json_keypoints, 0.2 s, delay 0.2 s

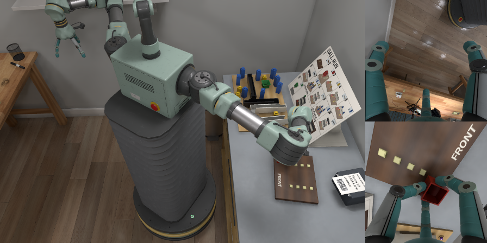R 191 -553 50, -14 -4 -99, -41 91 2, 28, tips 0 -8 145, 26 13 145, -25 13 146. L 49 607 280, 0 0 -100, 0 -100 0, 142, tips 0 82 147, 71 -41 147, -71 -41 147. Base. Camera -608 -653 1170, 49 42 -77, 58 -81 -7
{"right": {"points": [207.9, -548.1, 168.8, 201.2, -574.7, 49.6, 181.7, -531.1, 50.6], "thumb": [0.0, -8.0, 144.9], "index": [26.0, 13.2, 145.3], "middle": [-25.4, 12.9, 145.6]}, "left": {"points": [49.5, 607.6, 399.6, 49.1, 526.4, 279.7, 49.2, 688.5, 279.5], "thumb": [0.0, 82.0, 146.6], "index": [71.1, -41.1, 146.5], "middle": [-71.1, -41.0, 146.5]}, "base": [0.0, 0.0, 0.000]}

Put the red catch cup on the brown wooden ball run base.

{"right": {"points": [207.3, -548.3, 166.5, 197.5, -568.0, 47.4, 184.0, -537.9, 48.1], "thumb": [0.0, -5.9, 143.8], "index": [22.0, 11.3, 144.3], "middle": [-21.4, 10.9, 144.6]}, "left": {"points": [49.4, 607.1, 399.9, 49.1, 525.9, 280.0, 49.3, 688.0, 279.8]}}
